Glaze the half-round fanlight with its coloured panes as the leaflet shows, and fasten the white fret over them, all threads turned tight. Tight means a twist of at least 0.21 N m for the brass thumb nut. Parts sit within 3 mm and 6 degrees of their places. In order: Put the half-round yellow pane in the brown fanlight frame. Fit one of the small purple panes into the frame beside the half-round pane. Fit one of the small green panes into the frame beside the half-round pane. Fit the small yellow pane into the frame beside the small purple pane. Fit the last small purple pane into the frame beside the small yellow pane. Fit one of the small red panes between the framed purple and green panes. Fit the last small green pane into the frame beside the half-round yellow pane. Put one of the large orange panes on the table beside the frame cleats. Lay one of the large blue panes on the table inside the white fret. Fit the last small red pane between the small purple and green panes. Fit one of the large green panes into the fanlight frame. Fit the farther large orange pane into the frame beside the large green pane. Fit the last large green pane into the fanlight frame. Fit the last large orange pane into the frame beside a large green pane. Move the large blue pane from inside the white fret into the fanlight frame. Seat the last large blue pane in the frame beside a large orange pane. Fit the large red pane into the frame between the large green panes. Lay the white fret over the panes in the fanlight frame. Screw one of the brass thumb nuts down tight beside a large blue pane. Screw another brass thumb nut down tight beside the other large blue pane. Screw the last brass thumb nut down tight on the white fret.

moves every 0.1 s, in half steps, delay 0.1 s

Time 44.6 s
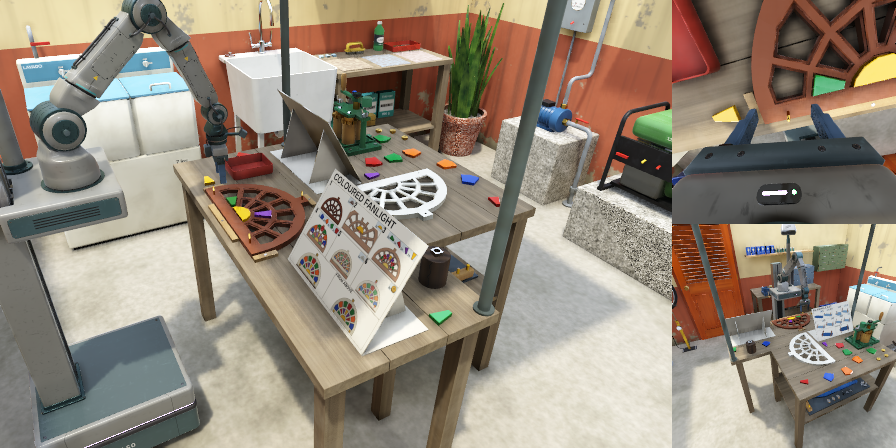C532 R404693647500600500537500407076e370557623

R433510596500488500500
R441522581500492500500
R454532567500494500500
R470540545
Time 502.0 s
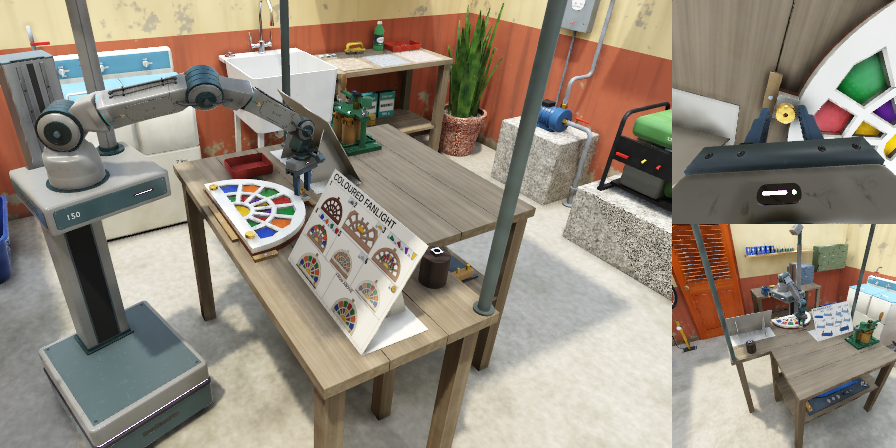C532 R478702635500600500459500409040e415599591

R501500498499374502500
R501500498501374502500
R499500498500374500500e510518472
R498500501500374500500
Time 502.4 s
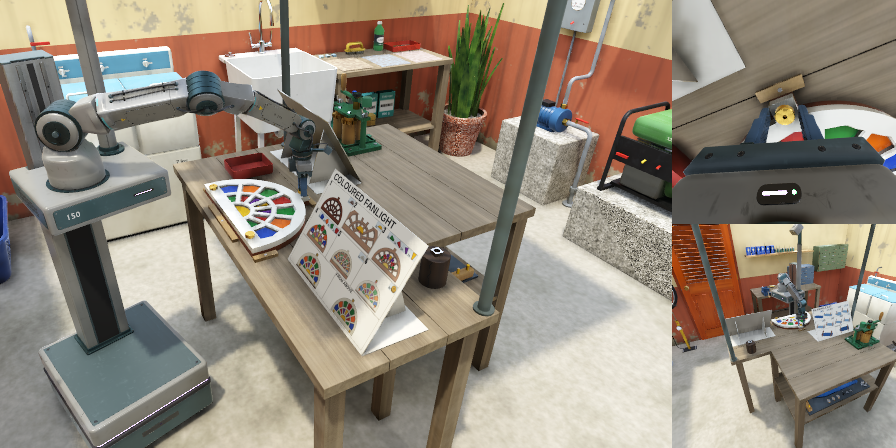C532 R478702635500600500544500410040e417602587

R498502501498374501500
R498502501498372501500
R500500500498374501500
R499500498499374502500
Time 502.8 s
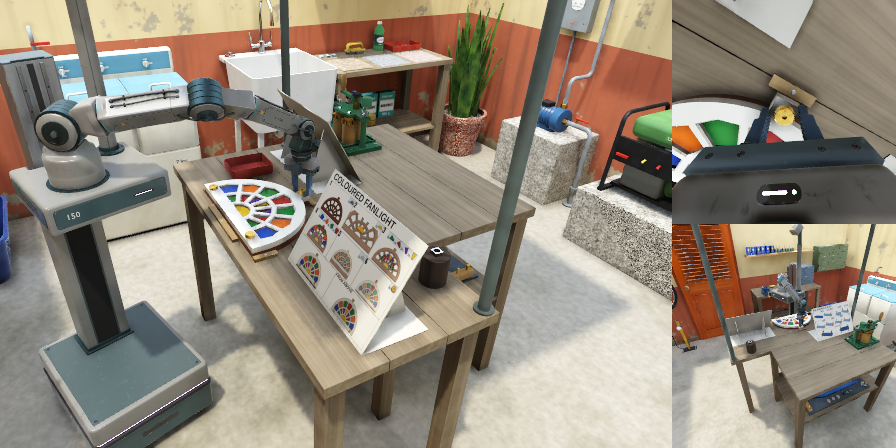C532 R478702635500600500598500478040e418605583

R500500500499374502500e502520480
R500500500501374502500
R499500498500374500500
R499500498500372500500
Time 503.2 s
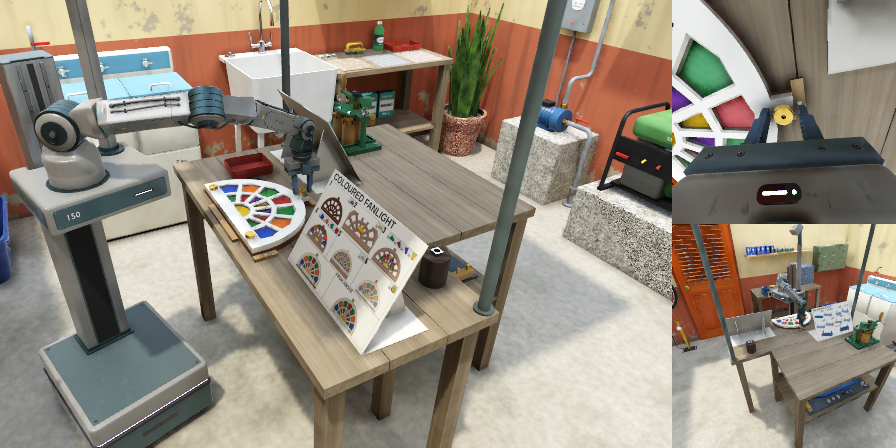C532 R478702635500600500579500562040e418608580

R498500501500372500500
R499500498499382502500e503518491
R500500500500424500500
R500500500500468500500
